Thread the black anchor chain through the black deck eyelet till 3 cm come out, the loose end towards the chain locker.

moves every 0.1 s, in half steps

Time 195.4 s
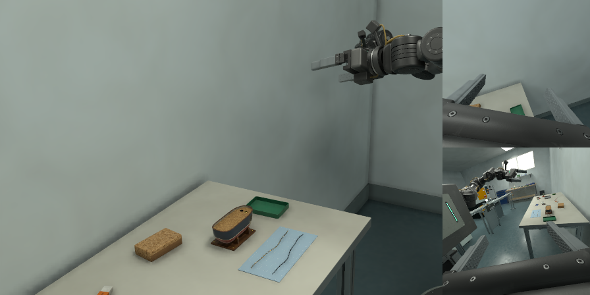C521 R624608712474507404404500527110e704626781 L562580578429529564570543558110e660570494

hold
L497506495500496498500
L491516486503488497500
L484532473506478491500
L478544464509470488500
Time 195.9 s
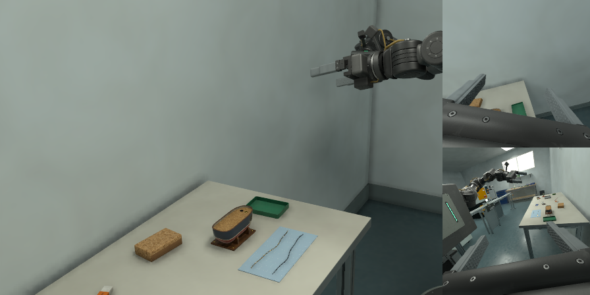C521 R624608712474507404404500527110e704626781 L560584575424530558565539565110e660570494

L473552459510466486500
L470556454512462486500
L470558454512462486500
L472558454512462486500
L472558454510462484500
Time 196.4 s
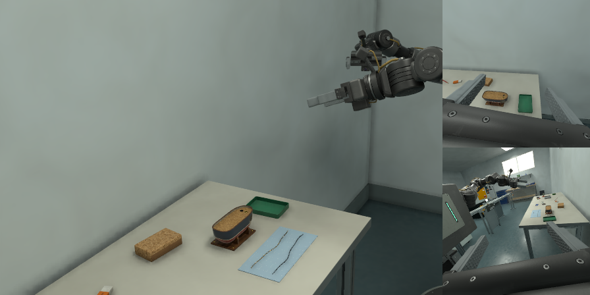C521 R624608712474507404404500527110e704626781 L554596565414534539548526583110e658570494

L472558454510462484500
L471556456510462486500
L473558457510462486500
L474558455510462486500
L474560455512462484500
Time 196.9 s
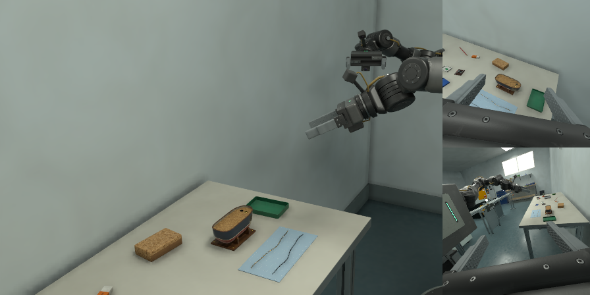C521 R624608712473507404404500527110e704626781 L547611554411544512520513597110e650569496

L473560457512462484500
L473562457510462484500
L475562459510462486500
L475562457510462486460
L477562458510462486460
